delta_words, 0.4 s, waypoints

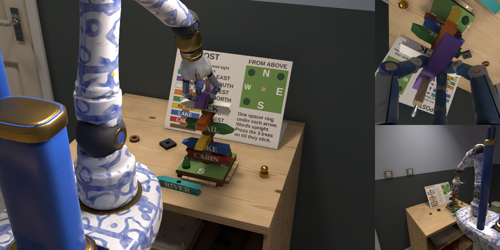R 32 631 1233, 18 95 25, -91 6 41, 20, tips 0 -26 147, 9 12 142, -6 12 142. Base. Camera 1666, -1 51 86, 100 2 0

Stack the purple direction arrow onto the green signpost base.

R right 0 open 34t500489500i520506504m477507504 B500500500
